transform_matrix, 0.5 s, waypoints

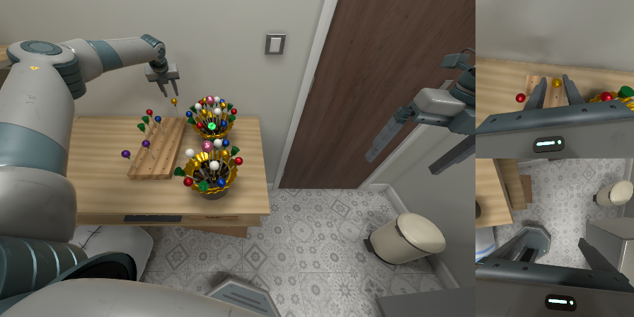R 504 -280 326, 0 0 -100, 0 -100 0, 128. L 833 575 208, 39 23 -89, 50 -87 0, 42. Base. Camera 132 23 644, 64 19 -75, 28 -96 0
right matrix: 1.000 0.000 0.002 0.504 0.000 -1.000 0.002 -0.280 0.002 -0.002 -1.000 0.326; gripper: 0.128
left matrix: 0.771 0.501 0.394 0.833 0.447 -0.865 0.226 0.575 0.454 0.002 -0.891 0.208; gripper: 0.042
base: 0.000 0.000 0.000

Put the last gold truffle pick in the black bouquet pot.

right matrix: 1.000 0.000 0.004 0.504 0.000 -1.000 0.003 -0.280 0.004 -0.003 -1.000 0.326
left matrix: 0.771 0.501 0.394 0.834 0.447 -0.865 0.226 0.573 0.454 0.002 -0.891 0.163
